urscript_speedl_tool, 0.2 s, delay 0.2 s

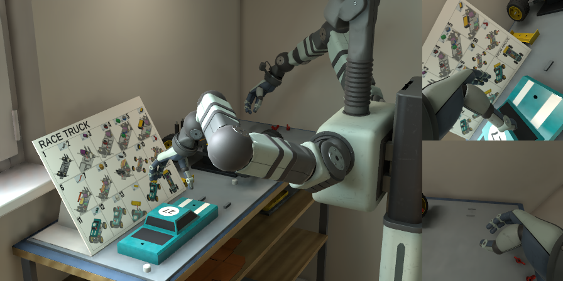R 135 666 2117, -29 80 -53, -54 32 78, 24, tips 12 21 105, 20 57 105, 5 57 106, -8 34 55. L -105 658 1483, 0 100 -1, 78 -1 -63, 81, tips 13 16 99, 17 -95 101, 4 -96 102, -11 -96 99. Base. Camera 772, 0 35 94, 100 1 0

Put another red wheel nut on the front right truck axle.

speedl(in_tool([-0.073, 0.003, -0.024, -0.37, -0.55, 0.03]), a=5) # right
rq_move(179) # right
set_thumb([0.000, 0.000, 0.000]) # right
set_index([0.000, 0.000, 0.000]) # right
set_middle([0.000, 0.000, 0.000]) # right
set_ring([0.000, 0.000, 0.000]) # right
speedl(in_tool([-0.002, 0.000, 0.001, 0.00, 0.00, 0.00]), a=5) # left
rq_move(0) # left
set_thumb([0.000, 0.000, 0.000]) # left
set_index([0.000, 0.000, 0.000]) # left
set_middle([0.000, 0.000, 0.000]) # left
set_ring([0.000, 0.000, 0.000]) # left
set_base([0.000, 0.000, 0.00])
